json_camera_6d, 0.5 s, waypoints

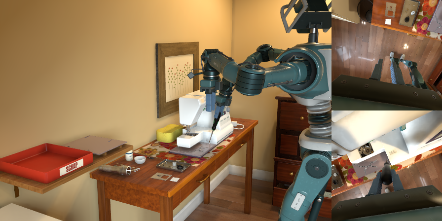R 291 28 1885, -23 90 38, 65 -15 75, 25. L 184 -10 1385, 1 98 21, 51 -19 84, 23. Base. Camera 1382, -2 -98 -21
{"right": {"position": [0.291, 0.028, 1.885], "rotation": [-0.727, -0.417, 0.545, 0.646, -0.148, 0.748], "gripper": 0.025}, "left": {"position": [0.184, -0.010, 1.385], "rotation": [-0.858, -0.098, 0.504, 0.513, -0.187, 0.838], "gripper": 0.023}, "base": [0.000, 0.000, 0.000]}

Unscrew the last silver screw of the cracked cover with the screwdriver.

{"right": {"position": [0.291, 0.027, 1.885], "rotation": [0.226, -0.322, 0.919, 0.947, 0.295, -0.129], "gripper": 0.000}, "left": {"position": [0.184, -0.010, 1.386], "rotation": [-0.858, -0.095, 0.505, 0.514, -0.186, 0.837], "gripper": 0.023}, "base": [0.000, -0.001, -0.001]}
